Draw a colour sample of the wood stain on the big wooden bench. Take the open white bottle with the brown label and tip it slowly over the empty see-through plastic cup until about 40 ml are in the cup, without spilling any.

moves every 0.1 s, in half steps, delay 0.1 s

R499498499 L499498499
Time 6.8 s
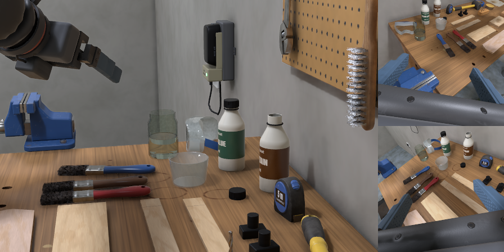C515 R459535474535550579590506457110e393455533 L380543632576546454444511418110e236591651

R501498499
R511504500497502500500e497512517
R529512508494504500500e495516524
R550520518489508500500e492522532
R570524527486510500500e493528542 L500496497
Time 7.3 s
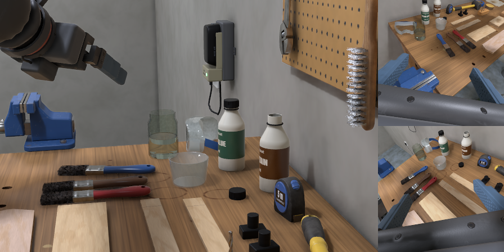C515 R465538476537554576589504454110e393456535 L380543633576546454444510418110e236591651

R587532539484514498500e493536548
R600540551484518498500e491542552
R611544563485522495500e490544556
R618548576486526494500e488550560
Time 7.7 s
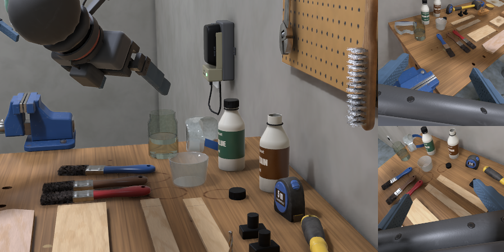C515 R486546487546561565583497444110e392463543 L380543633576546454444510418110e237591651

R618552590490528495500e486552560
R612558601495530494500e484556559
R602560608497532494500e483558560
R587562610502532496500e483558558
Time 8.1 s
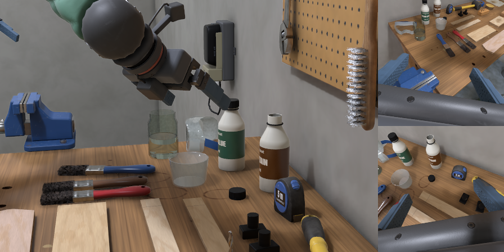C515 R510559508560563550569491429110e390472553 L380543633576546454444510418110e236591651

R573566612506532497500e483558555
R556566606509532497500e483556549
R541566599510530499500e485552545
R529560586508526500500e488548539
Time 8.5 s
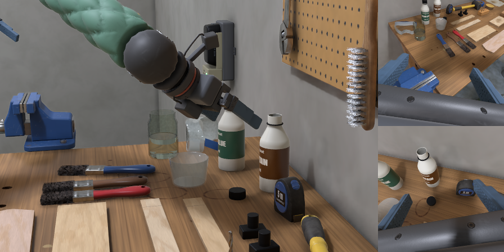C515 R522573531570560539552495415110e386481562 L380543633576546454444510418110e236591651

R519552570507520502500e492542532
R508540553507516502500e495534524
R505528534506512500500e497526517
R501514513503506500500e501518510
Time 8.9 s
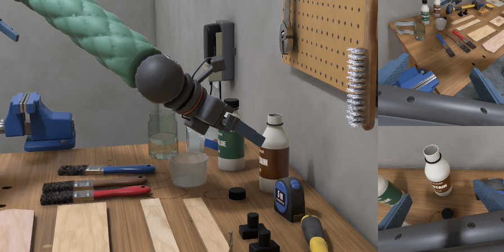C515 R525582543574559533541499409110e384486566 L379543633576546454444510418110e236591651

Re505512506
hold
hold
R501498499
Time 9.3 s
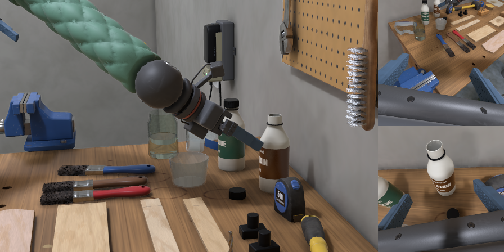C515 R525583544574559532540500408110e384486567 L379543633576546454444510418110e236591651

R504500499500500500496
R511504500
R523514503
R537526507501500501496
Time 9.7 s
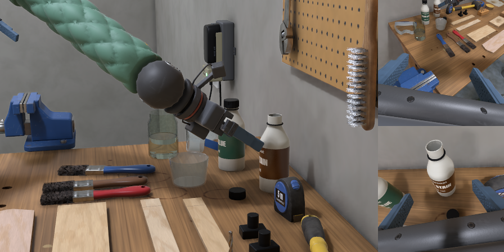C515 R527584544574559532540500408106e386488567 L379543633576546454444510418110e236591651

R545538510e551540504
R549542514500500500496e551544504
R546540517
R539536515500500500496
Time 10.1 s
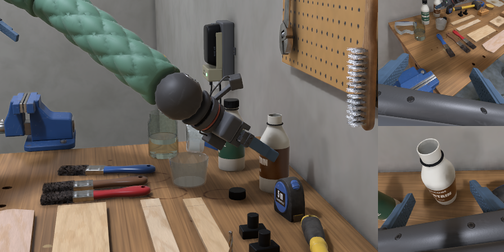C515 R536592547574559532540500408098e395495567 L380543633576546454444510418110e236591651

R531528509
R524522508501500499496e531534504
R518514508
R511510503500500500496
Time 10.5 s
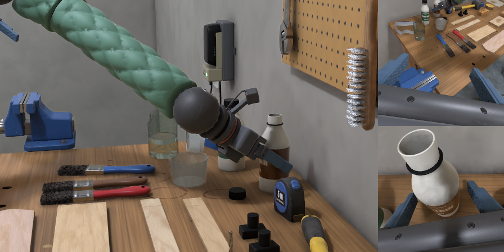C515 R543598550574559533540500408090e400500568 L380543633576546454444510418110e236591651

R506506500
R503500500500500500496
hold
R500496497500500500496
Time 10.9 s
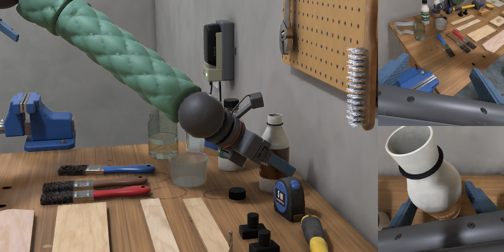C515 R544599551574559533540500408082e401501568 L380543633576546454444510418110e236591651

hold
R497496497500500500496
R499498499
R499498499500500500496
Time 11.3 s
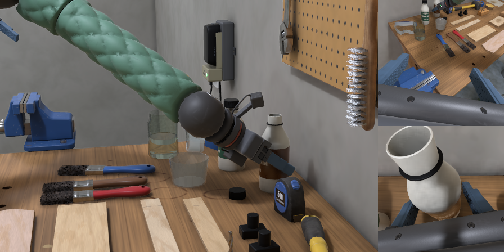C515 R544599551574559532540500408074e401501568 L380543632576546454444510418110e236591651

hold
R500498497500500500496
R500496497
R500496494500500500496
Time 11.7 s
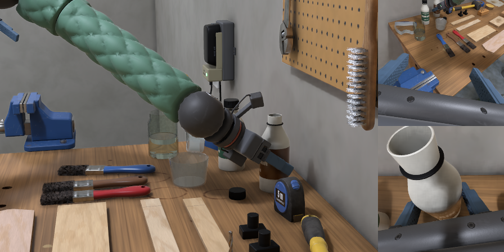C515 R544599551574559532540500408066e401501568 L380543633576546454444510418110e236591651

hold
R499496496501500499496
hold
R499498499500500500496
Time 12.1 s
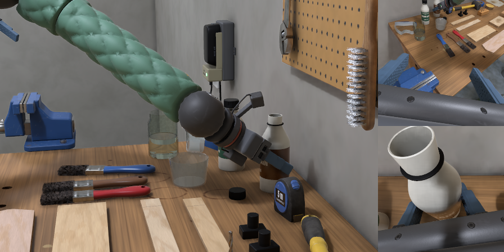C515 R544599550574559533540500408059e401502568 L380543633576546454444510418110e236591651

hold
R500498497e515490486
Re521474475
Re525470471
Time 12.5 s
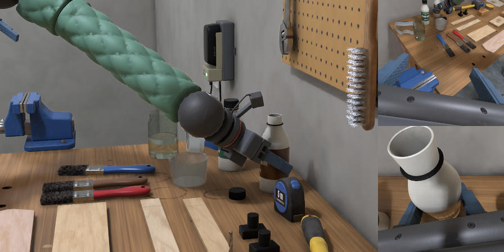C515 R544599550574559532540500408058e402498565 L379543633576546454444510418110e236591651

R499496499e522474474
R499492499e513490488
R497486500e501510504
R490472498e485514517
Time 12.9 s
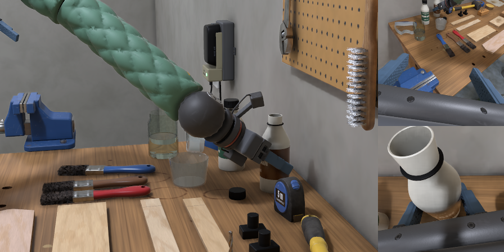C515 R544599550574559532540500408058e404493562 L380543632576546454444510418110e236591651

R482458498e477500511
R462446495497496506500e471462492
R439444491491494514500e465430472
R422452491487492521500e463412458
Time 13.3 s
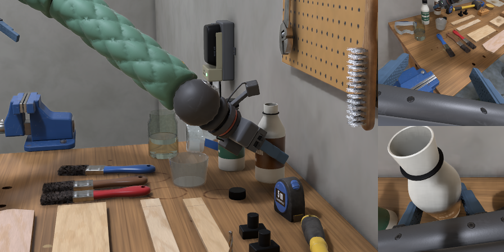C515 R537589550570563532542499409058e396485560 L380543633576546453444510418110e236591651

R414462490484490524500e465412448
R410472489482490528500
R408480490481490529500
R405486490481488529500
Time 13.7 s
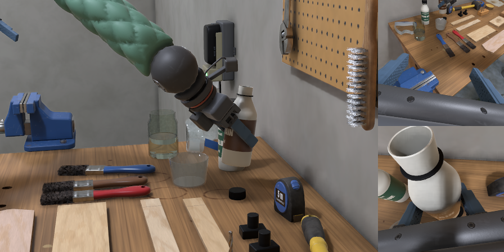C515 R520584548558577529548497412058e386466550 L379543632576546454444510418110e236591651

R404488489482488528500
R403494487482490528500e449498515
R403498487482490528500e453502517
R407504486481488529500e458514526
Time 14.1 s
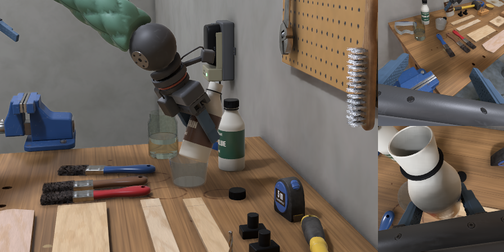C515 R501582546539589522555496417058e374462550 L380543633576546453444510418110e236591651

R414508488481488529500e470512520
R425514488481490529500e487506510
R431518488482490528500e500500500
R445524489484490526500e516504499
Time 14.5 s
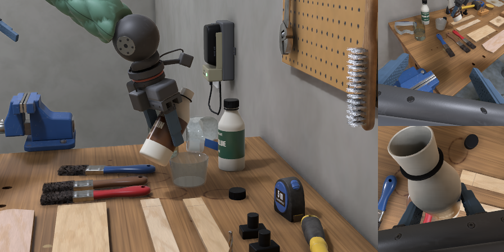C515 R482585544517598510563497423058e368460550 L379543633576546454444510418110e236591651

R459524489485490525500e522516509
R473522492487492521500e525528521
R485518495488494517500
R492514497491496511500
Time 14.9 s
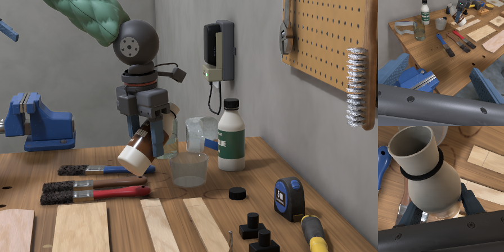C515 R476589543503600502568499426058e371462551 L379543633576546454444510418110e236591651

R496508496496498507500
R499502496500498503500
hold
hold
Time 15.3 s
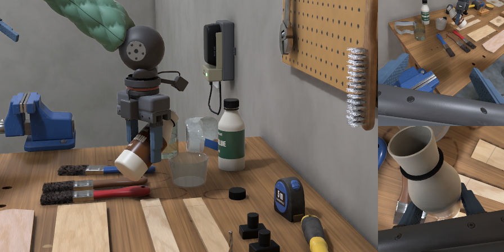C515 R475591543499600499569500428058e372463552 L379543633576546454444510418110e236591651

R500496497
hold
R500500497497500503500
R499504499494500505500
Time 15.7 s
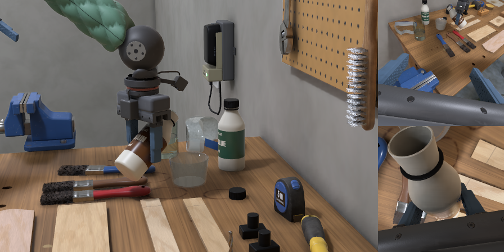C515 R475591542498600498569500428058e372464552 L379543633576546454444510418110e236591651

R499510499490500510500
R499510496488500514500
R497512494487500515500
R496512493487500515500
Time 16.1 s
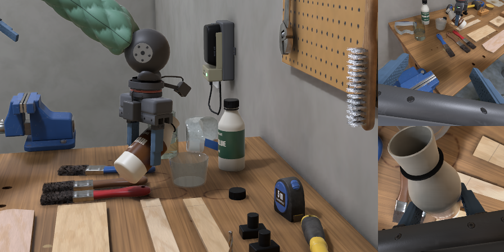C515 R474594542489599490569500428058e375469557 L379543633576546454444510418110e236591651

R497512494485500514500
R497510494487500512500
R497510494487500512500
R497510494490500512500
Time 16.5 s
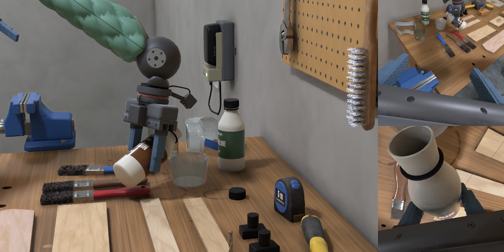C515 R473597542481596481569500428058e378476561 L379543633576546454444510418110e236591651

R497508494490500512500
R497508494491500511500
R499506496490500510500
R499504496491500508500
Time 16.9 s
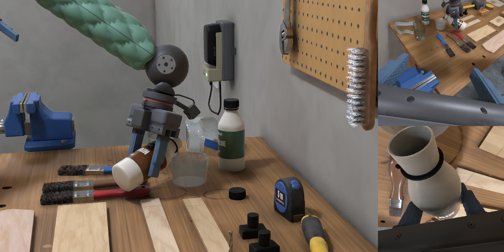C515 R473599541473593474569500428058e381481563 L379543633576546454444510418110e236591651

R499500496493500510500
R499494496494500508500
R500492494494500505500
R499492496496500504500
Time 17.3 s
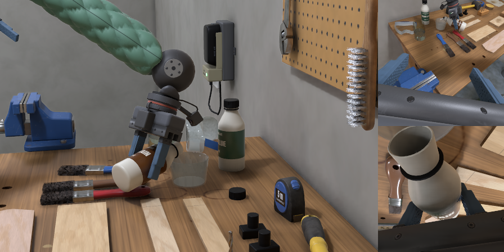C515 R473599541467589468569500428058e382483565 L379543633576546454444510418110e236591651

R500494497496500504500
R500494497496500504500
R500494497497500506500
R500492497498500504500
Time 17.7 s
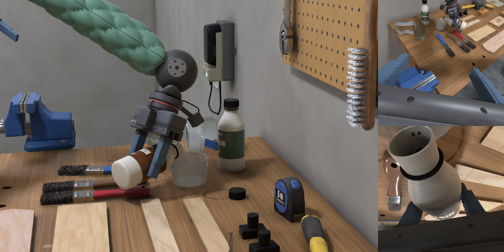C515 R472598541465587466569500428058e383484565 L379543633576546454444510418110e236591651

R500492497497500503500
R499492499496500504500
R499494499496500504500
R500494497497500503500
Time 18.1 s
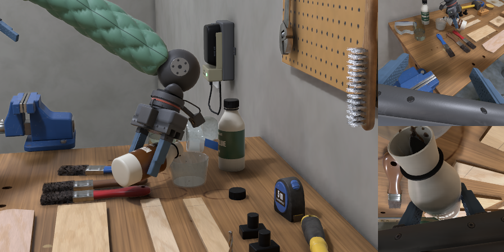C515 R472597541462585464569500428058e384485566 L379543633576546454444510418110e236591651

hold
hold
hold
hold
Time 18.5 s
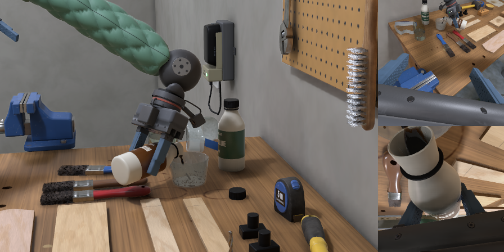C515 R472597541462585463569500428058e384486566 L379543633576546454444510418110e236591651

hold
hold
R500496497500500503500
R500496497498500504500
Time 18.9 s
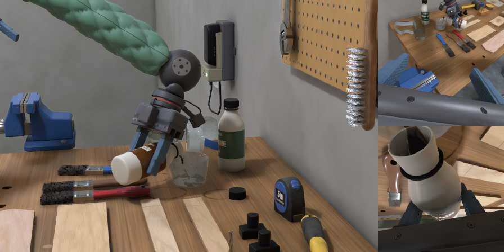C515 R472597541462585463569500428058e384486566 L379543633576546454444510418110e236591651

R501496499497500503500
R501494499497500503500
R500494497
R499494496499500501500
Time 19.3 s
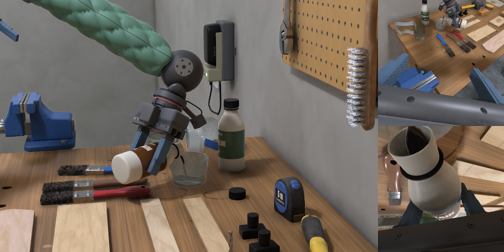C515 R472596541460583461569500428058e385486566 L379543633576546454444510418110e236591651

R499496496499500501500
R500496497
Re514510500
hold
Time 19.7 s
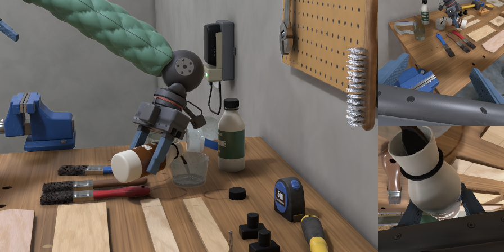C515 R472596541459582461569500428058e385486566 L379543633576546454444510418110e236591651

hold
hold
hold
hold
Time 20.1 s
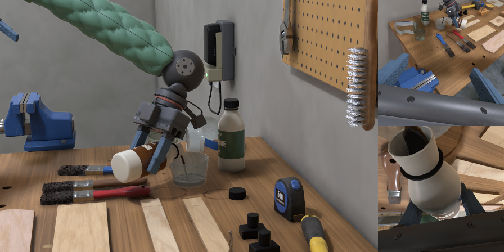C515 R472596541459582461569500428058e385486566 L379543633576546454444510418110e236591651

hold
R501504499506500495500
R501510499510500488500
R501512499516500482500
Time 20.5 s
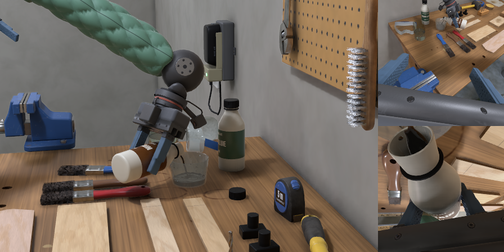C515 R472597541461584463569500428058e384485565 L380543633576546454444510418110e236591651

R503512500519500482500
R503500500519500482500
R506490500516500482500
R504484502515500483500
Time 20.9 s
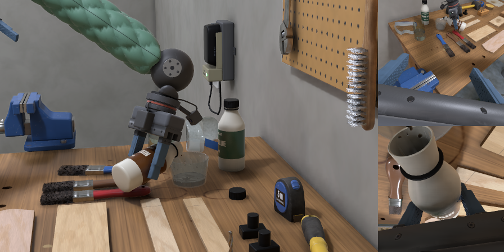C515 R473599541473593474569500428058e380479563 L379543633576546454444510418110e236591651

R503486500512500489500
hold
hold
hold
